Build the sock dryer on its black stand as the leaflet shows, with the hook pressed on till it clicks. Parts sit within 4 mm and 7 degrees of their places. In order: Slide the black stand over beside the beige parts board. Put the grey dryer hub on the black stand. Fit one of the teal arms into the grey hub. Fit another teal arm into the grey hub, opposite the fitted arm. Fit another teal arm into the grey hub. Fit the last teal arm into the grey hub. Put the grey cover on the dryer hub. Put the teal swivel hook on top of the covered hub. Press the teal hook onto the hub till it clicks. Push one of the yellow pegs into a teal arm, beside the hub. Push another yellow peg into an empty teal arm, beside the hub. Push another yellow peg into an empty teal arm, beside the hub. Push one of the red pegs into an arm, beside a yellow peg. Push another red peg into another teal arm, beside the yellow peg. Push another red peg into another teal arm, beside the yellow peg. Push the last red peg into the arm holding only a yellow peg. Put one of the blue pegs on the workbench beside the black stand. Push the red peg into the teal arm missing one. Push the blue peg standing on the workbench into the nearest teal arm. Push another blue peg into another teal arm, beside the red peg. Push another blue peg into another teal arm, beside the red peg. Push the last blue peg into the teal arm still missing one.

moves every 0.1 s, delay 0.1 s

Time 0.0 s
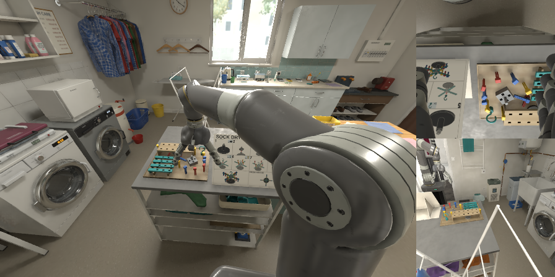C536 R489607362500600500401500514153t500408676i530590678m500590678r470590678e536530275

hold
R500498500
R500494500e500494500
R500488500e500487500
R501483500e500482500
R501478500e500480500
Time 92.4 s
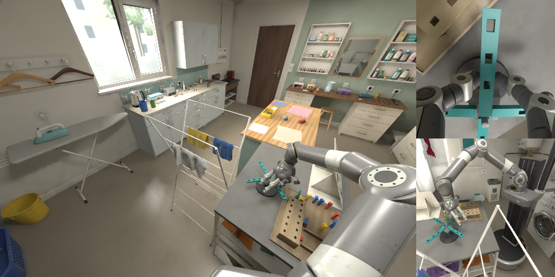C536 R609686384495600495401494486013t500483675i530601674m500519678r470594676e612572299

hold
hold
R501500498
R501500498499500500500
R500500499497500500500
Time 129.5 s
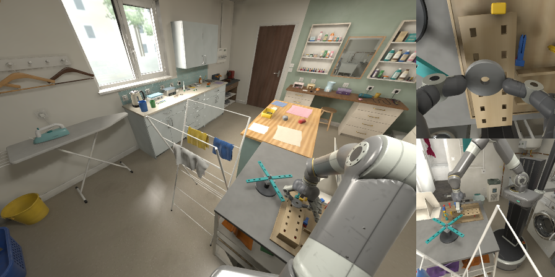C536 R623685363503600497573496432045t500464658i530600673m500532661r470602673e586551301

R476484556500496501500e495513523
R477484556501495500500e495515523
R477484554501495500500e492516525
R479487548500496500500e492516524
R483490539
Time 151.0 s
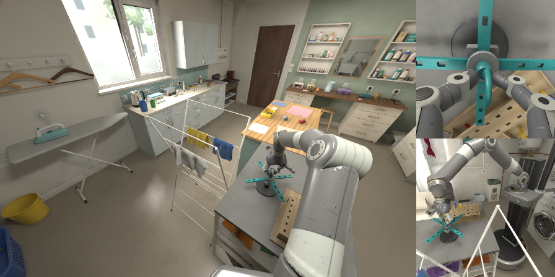C536 R605675403509600502599491514018t500478676i530619662m500520678r470624657e582561315

R500469499i500503497
R502466500i500503497
R502467497499501500500i500503497
R505470492i500503497
R513483482500501501500
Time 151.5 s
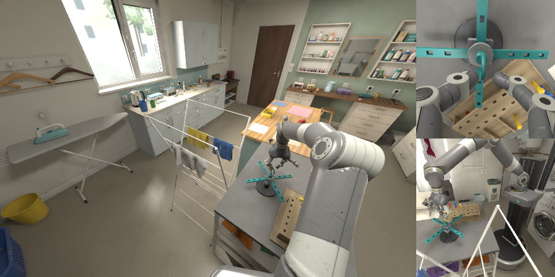C536 R606659402509600502599491513019t500478676i530617664m500520678r470624657e580554310

R522498471500502501500i500505496
R529511462499502500500
R532519456499502500500i500506495
R533521453500502501500i500505496e515493476
R535521452500503501500i500504496e516495476
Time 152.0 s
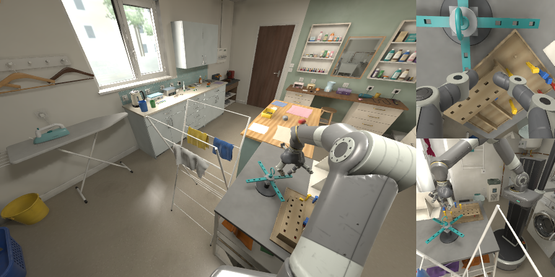C536 R620662383508600501599491510019t500478676i530621661m500520678r470624657e585548298

R535521453e514497480
R533521454499502500500e513498482
R533521454499503500500
R534521453500503500500
R535521453500502500500
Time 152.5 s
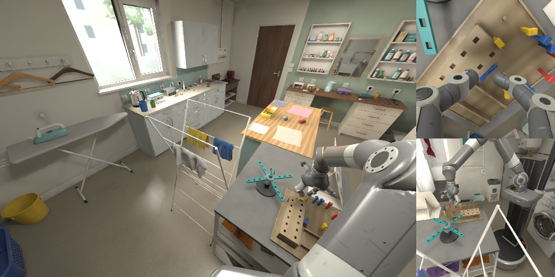C536 R640674357508600500600492506019t500478676i530624657m500520678r470624657e593548287

R533520455500502500500
R529519459500502500500
R524518466499502500500
R515517479
R508517490
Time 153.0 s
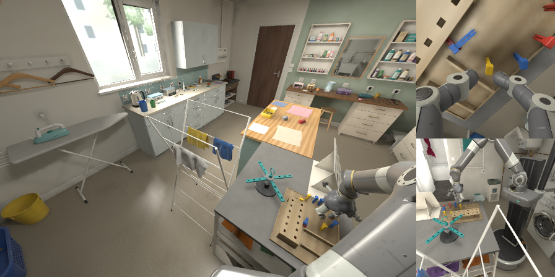C536 R655685335507600500600493502019t500478676i530624657m500520678r470624657e601551281

R502515497
R500511499
R499506500
hold
hold
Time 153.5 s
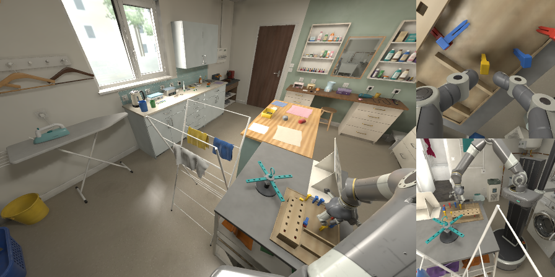C536 R657691333507600500600493502019t500478676i530624657m500520678r470624657e603553282

hold
R501509500501504500500e506505500
R501517500501507500500e509509503
R501518500500505500500
R500514501
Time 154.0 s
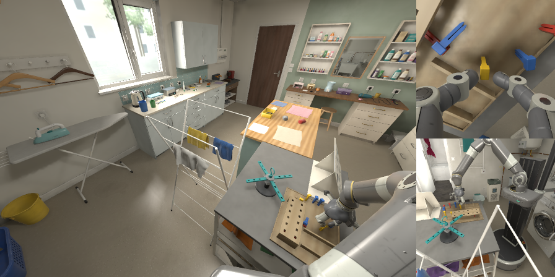C536 R657697333507600500600493495019t500478676i530624657m500520678r470624657e606556284

R499507500
hold
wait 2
Rt500504500m500496500
Rt500505500m500495500
Rt500505500
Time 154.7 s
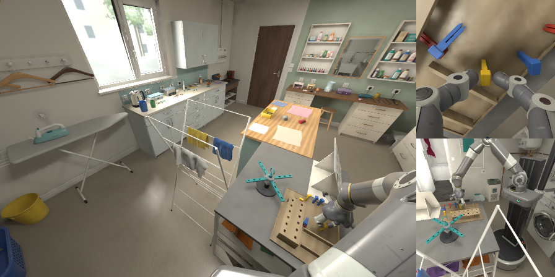C536 R657699333507600500600493495014t500480676i530624657m500518678r470624657e607557285

Rt500505500m500495500
Rt500505498i500500501m500492497
Rt500516493i500495505m500474488r500494505
Rt500526486i500493506m500460476r500493506
Rt500529484i500491508m500456472r500492506
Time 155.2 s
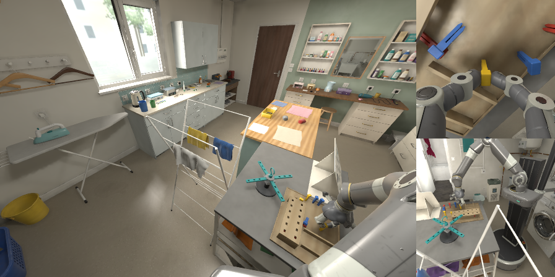C536 R657699333507600500600493495008t500484676i530622659m500515678r470622660e607557285

Rt500530484i500492506m500456472r500492506
R500498500i500492506r500492506
R500494500i500492506r500492505
R499484501t500529485i500492505r500492505
R497474503501499500500i500495503r500492505
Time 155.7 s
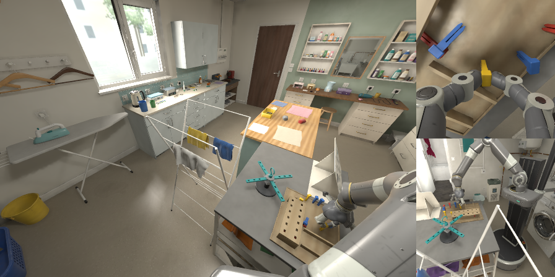C536 R657697333507600500600493495007t500485675i530610669m500515677r470609669e605555284

R489468512501498500500r500492505
R479468522500497500500i500496502r500492504
R469473534500496500500r500493503
R462480541500496501500i500495502r500495502
R459483543500496501500i500496502r500496502e485495513
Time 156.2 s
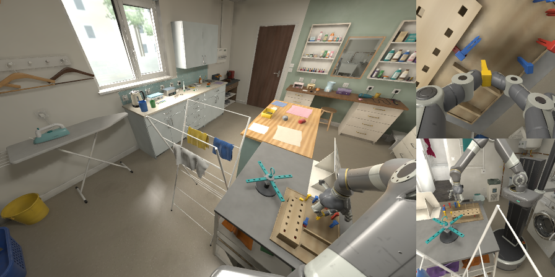C536 R646681345508600501600492500007t500485675i530603673m500515677r470597675e594548285

R459483544501496500500i500495502
R460483544501496500500t500528485i500495502
R459483544501496501500
R460483543501496501500
R461484541501496500500
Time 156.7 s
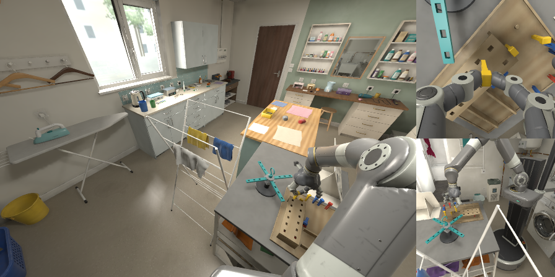C536 R623672370507600503599493508007t500485675i530596676m500515677r470594677e585546294

R467487536501496500500
R474491528
R484500517500499501500
R492509509e504506506
R497512504501499500500
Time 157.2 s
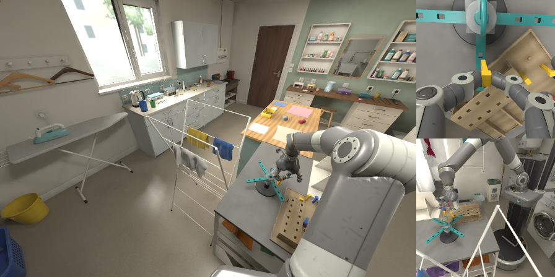C536 R608669385506600504599493512007t500485675i530596676m500515677r470594677e582549301

R500511500
R500506499
hold
hold
hold
R501502499
